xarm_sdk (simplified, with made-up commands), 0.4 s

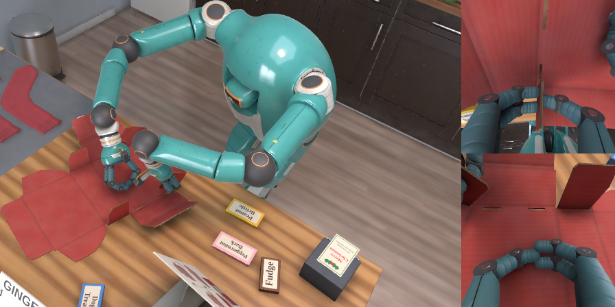R 597 24 7, 7 61 -79, 100 2 10, 0, tips 0 -7 127, 12 2 130, -12 2 125. L 496 104 47, -33 0 -94, 0 -100 0, 0, tips 0 10 129, 12 -5 131, -12 -6 130. Base. Camera 1001 817 1128, -50 -48 -72, -77 63 12
right.set_servo_cartesian([596.5, 23.7, 7.5, 173.0, -37.4, 95.2])
right.set_gripper_position(0)
right.move_thumb(0.0, -6.8, 126.9)
right.move_index(11.5, 2.3, 129.6)
right.move_middle(-11.5, 2.2, 125.4)
left.set_servo_cartesian([495.9, 104.2, 46.5, -180.0, 19.4, 0.3])
left.set_gripper_position(0)
left.move_thumb(0.0, 9.5, 129.1)
left.move_index(11.5, -4.9, 131.1)
left.move_middle(-11.5, -5.8, 129.5)
base.move(0.0, 0.0, 0.0)

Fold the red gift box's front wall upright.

right.set_servo_cartesian([593.5, 21.7, -8.3, 174.4, -37.4, 94.6])
right.move_thumb(0.0, -7.0, 128.0)
right.move_index(11.5, 2.9, 129.9)
right.move_middle(-11.5, 3.5, 129.4)
left.set_servo_cartesian([501.9, 102.0, 41.5, -180.5, 19.4, 0.6])
left.move_thumb(0.0, 1.6, 124.1)
left.move_index(11.5, 2.0, 126.1)
left.move_middle(-11.5, 2.2, 126.5)
